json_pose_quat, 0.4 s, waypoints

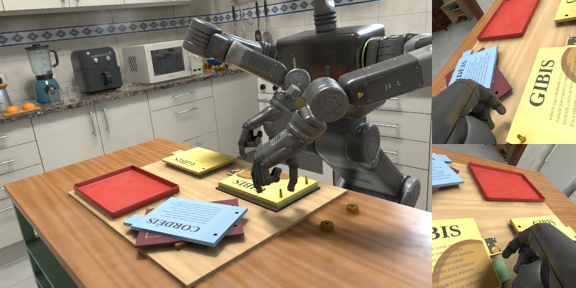R 366 -3 63, 22 7 -97, 68 -73 11, 33, tips 15 14 124, 15 80 125, 7 44 74, -9 40 66, -21 39 59. L 493 168 61, -10 -10 -99, -68 73 -1, 33, tips 15 -13 125, 15 -80 126, 6 -43 74, -10 -40 66, -22 -39 59. Base. Camera 1057 673 395, -61 -74 -29, -75 66 -12
{"right": {"position": [0.366, -0.003, 0.063], "rotation": [0.011, 0.922, 0.369, 0.117], "gripper": 0.033, "thumb": [0.015, 0.014, 0.124], "index": [0.015, 0.080, 0.125], "middle": [0.007, 0.044, 0.074], "ring": [-0.009, 0.040, 0.066], "little": [-0.021, 0.039, 0.059]}, "left": {"position": [0.493, 0.168, 0.061], "rotation": [0.063, 0.363, -0.929, 0.031], "gripper": 0.033, "thumb": [0.015, -0.013, 0.125], "index": [0.015, -0.080, 0.126], "middle": [0.006, -0.043, 0.074], "ring": [-0.010, -0.040, 0.066], "little": [-0.022, -0.039, 0.059]}, "base": [0.000, 0.000, 0.000]}

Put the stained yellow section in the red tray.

{"right": {"position": [0.366, -0.002, 0.032], "rotation": [0.011, 0.922, 0.369, 0.116], "little": [-0.021, 0.038, 0.059]}, "left": {"position": [0.494, 0.169, 0.032], "rotation": [0.064, 0.363, -0.929, 0.028], "gripper": 0.034, "thumb": [0.015, -0.014, 0.125], "index": [0.015, -0.081, 0.126]}}
